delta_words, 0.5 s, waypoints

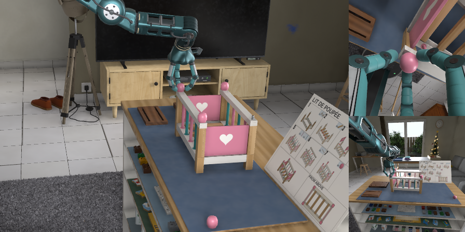R 45 590 1813, 0 100 0, 24 0 -97, 33, tips 0 -25 152, 23 13 151, -20 11 152. Base. Camera 795, 1 36 93, 100 -4 0

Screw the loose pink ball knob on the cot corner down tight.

R away 1 tipaway 0 close 7t500504500i497498501m501499501 B500500500
